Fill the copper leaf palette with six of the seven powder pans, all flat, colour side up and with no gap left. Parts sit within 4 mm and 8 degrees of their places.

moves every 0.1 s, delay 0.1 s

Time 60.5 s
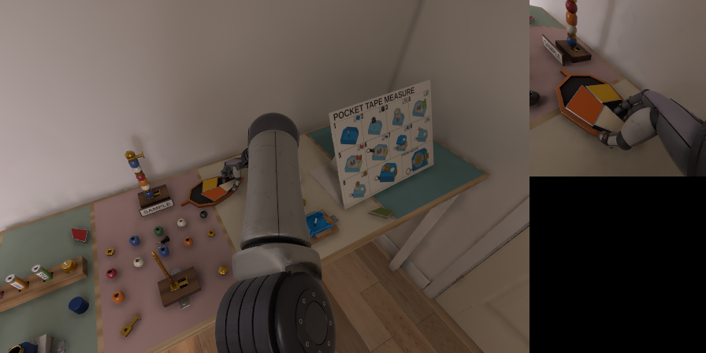C546 R469661393473590466431507572026t513512604i512566605m505536562r492534556e502572337 E421546

R501473501501505499500
R505464501501511497500
R511456500501517495500
R516454498500521495500
R519457496500523495500
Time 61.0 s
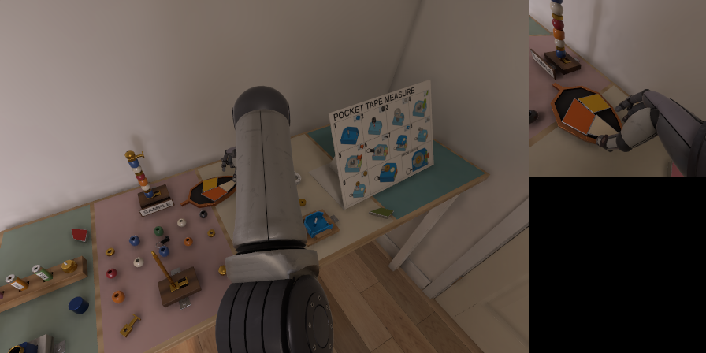C546 R471647394472591471442508581033t513508604i512571605m505536562r492534556e498559335 E421546

R520462494500524495500
R521466493500524495500e484463478
R521469493499523496500
R521472493499523496500
R522474493499523497500
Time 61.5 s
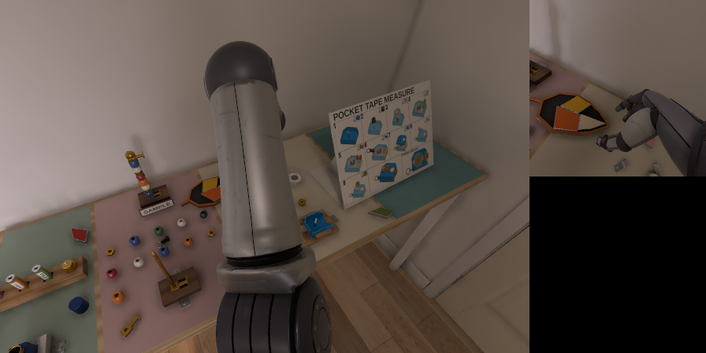C546 R480632392469593481474511596033t513507604i512571605m505536562r492534556e492541326 E421546

R522476492499523497500
R523478491499523497500
R523479491499523497500
R524481491499524498500
R524483492499524498500
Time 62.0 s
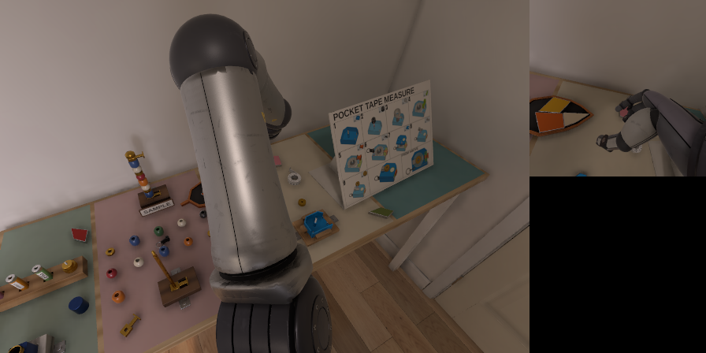C546 R490622390468594491509513599033t513507604i512571605m505536562r492534556e486532317 E421546

R525485492499524499500
R525486491499523499500e478500490
R525487491499523499500
R525489490499523499500
R526491491499524499500
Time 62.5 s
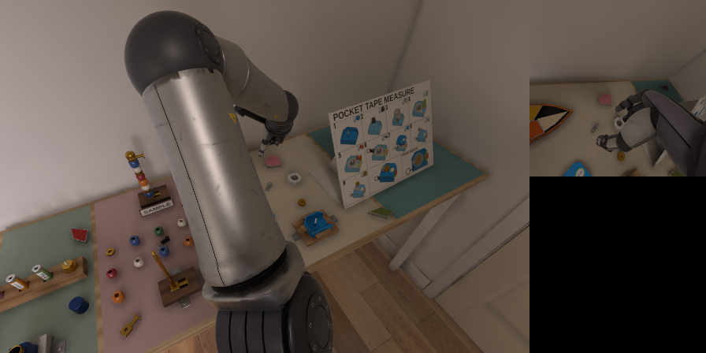C546 R501616387468595501543514589033t513507604i512571605m505536562r492534556e477530312 E421546

R527492490500524500500
R527493491500524500500
R527494490500523500500
R527496490500523500500
R527497490501524499500
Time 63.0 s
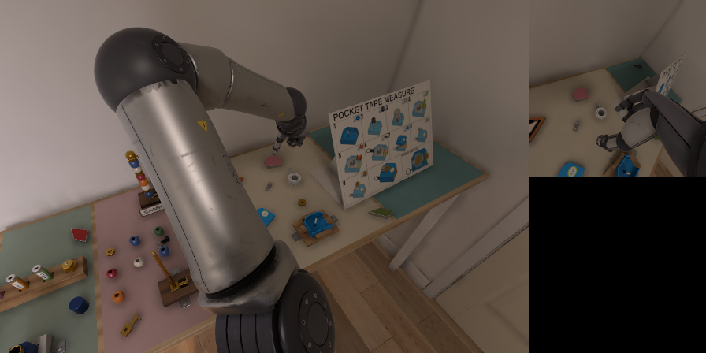C546 R513613383470595511572515568033t513507604i512571605m505536562r492534556e470532310 E421546

R527498490501524499500
R528499490501524499500
R528501490501523500500e488522510
R529502490501524500500
R529504490502524500500
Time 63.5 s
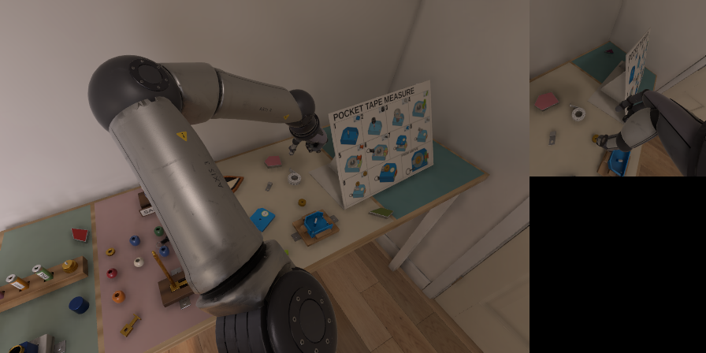C546 R527613380477594523592514536033t513507604i512571605m505536562r492534556e463542313 E421546

R529505490502524499500
R530506489502523499500
R530507489502523498500
R530509490502523498500
R530511490502524498500
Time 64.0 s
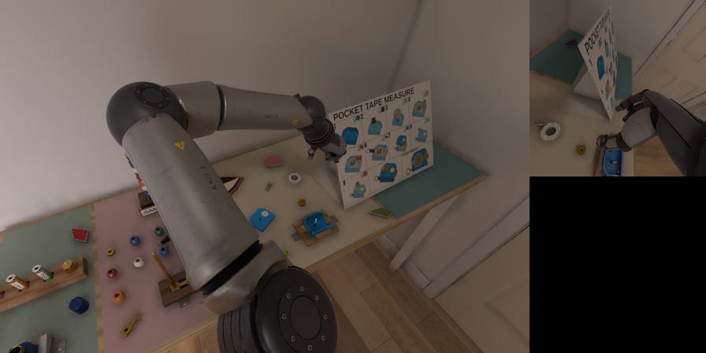C546 R539616376487594532599512505033t513507604i512571605m505536562r492534556e462549318 E421546

R530512490503524498500
R531513490503523497500
R531515489503523497500
R532517489503523497500
R532519489503523497500
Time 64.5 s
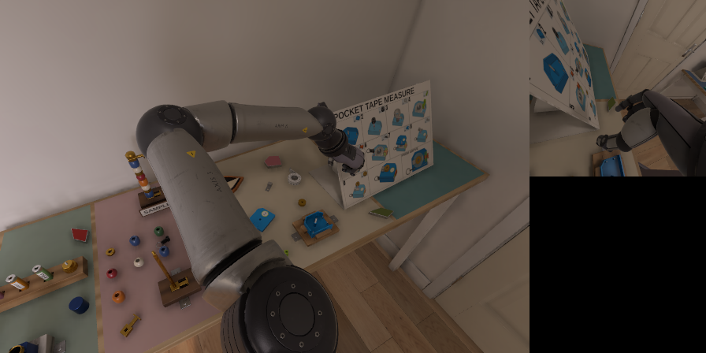C546 R552622372502593537595509471033t513507604i512571605m505536562r492534556e465561324 E421546

R532521490502523496500
R532523490502524496500
R532525490502524495500
R533528489502523495500
R534532489502522494500
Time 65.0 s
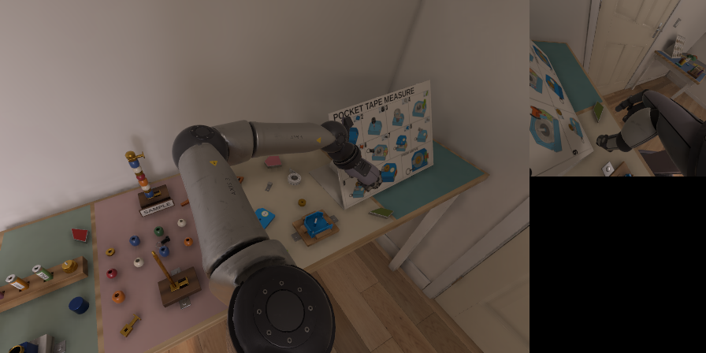C546 R567632368521591536580505440033t513507604i512571605m505536562r492534556e472574331 E421546

R533535489502521494500
R530536490502520494500
R524534492501516495500
R518530493501512496500
R512523495500507498500
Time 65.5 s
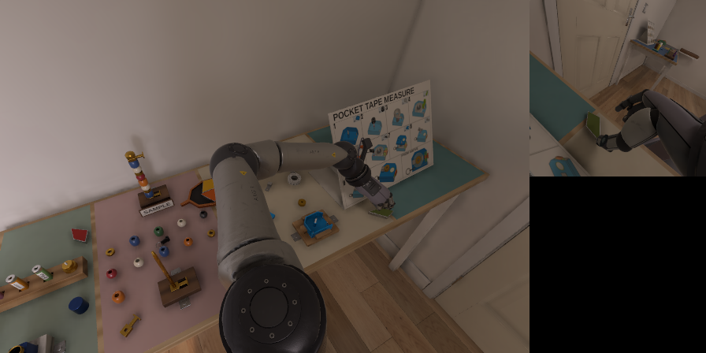C546 R580647364538588529560501420033t513507604i512571605m505536562r492534556e484587335 E421546

R506516496500504499500
hold
hold
R499500499
hold
hold
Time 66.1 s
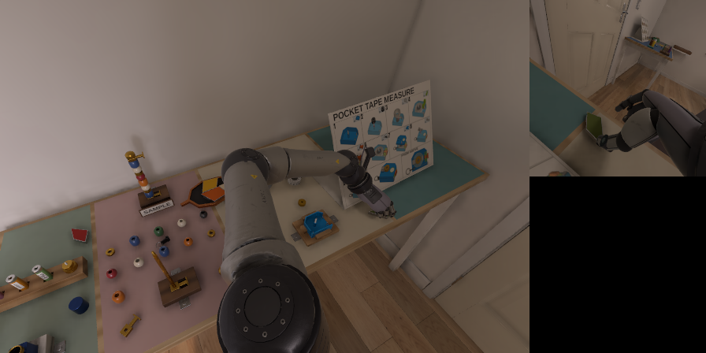C546 R583653363540587527556500417033t513507604i512571605m505536562r492534556e489590336 E421546

hold
R502503500t500501500
R504507502
R508512504
R509515505
R510517505
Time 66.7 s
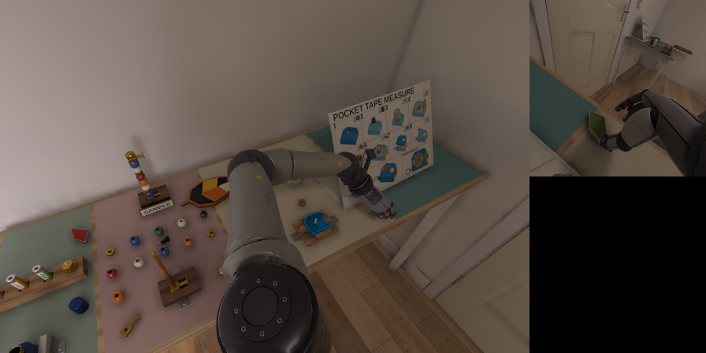C546 R585656364540587527556500417032t513508604i512571605m505536562r492534556e492591336 E421546

R509516504
R508513503
R506510503t500505500i500496500
R504506502t500512500i500488500
R502503501
